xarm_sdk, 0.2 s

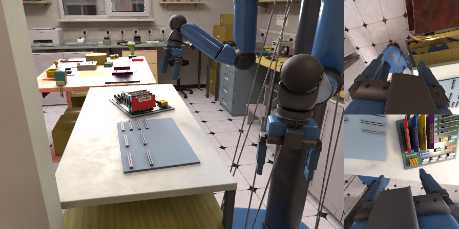R 315 -383 197, 14 -10 -99, 11 -99 12, 94. L 354 365 134, 1 1 -100, 81 -59 1, 94. Base. Camera 797 744 477, -37 -85 -37, -92 40 0
right.set_servo_cartesian([314.6, -383.3, 197.4, 173.2, -7.3, 7.1])
right.set_gripper_position(850)
left.set_servo_cartesian([353.7, 364.7, 134.1, 179.6, -0.8, 53.9])
left.set_gripper_position(850)
base.move(0.0, 0.0, 0.0)

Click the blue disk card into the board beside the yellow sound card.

finish()
